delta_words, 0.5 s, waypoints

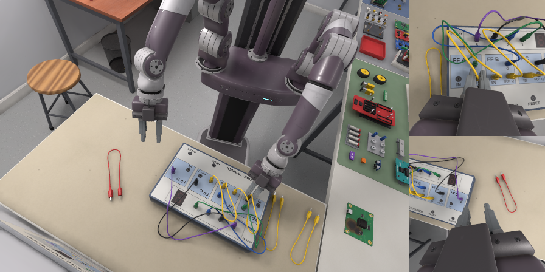R -87 602 383, 0 91 -41, -100 0 -1, 35. L 240 727 250, -36 81 -46, -79 0 61, 11. Base. Camera 806, 10 83 55, 99 -12 0

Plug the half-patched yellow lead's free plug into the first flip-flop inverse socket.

R up 1 L down 12 close 11 B500500500
